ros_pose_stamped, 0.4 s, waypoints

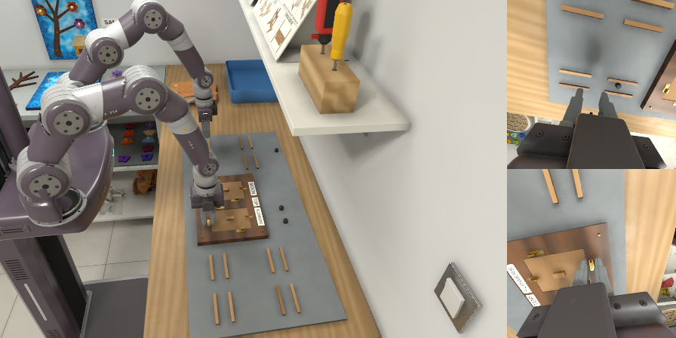R 421 -87 850, -1 0 -100, -100 0 1, 14. L 444 315 907, 1 0 -100, 0 -100 0, 32. Base. Camera 398 -914 1709, 15 77 -62, 99 -16 3
right_pose: {position: {x: 0.4212, y: -0.0871, z: 0.8499}, orientation: {x: 0.708, y: -0.706, z: -0.002, w: 0.003}}
right_gripper: {position: 0.0144}
left_pose: {position: {x: 0.4437, y: 0.3149, z: 0.9075}, orientation: {x: 1.000, y: 0.001, z: 0.003, w: 0.000}}
left_gripper: {position: 0.0319}
base: {forward: 0.0000, left: 0.0000, turn_left: 0.000}

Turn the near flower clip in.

right_pose: {position: {x: 0.4220, y: -0.0877, z: 0.8407}, orientation: {x: 0.708, y: -0.706, z: -0.005, w: 0.002}}
right_gripper: {position: 0.0004}
left_pose: {position: {x: 0.4438, y: 0.3148, z: 0.9074}, orientation: {x: 1.000, y: 0.001, z: 0.003, w: 0.001}}
base: {forward: 0.0001, left: 0.0000, turn_left: 0.000}
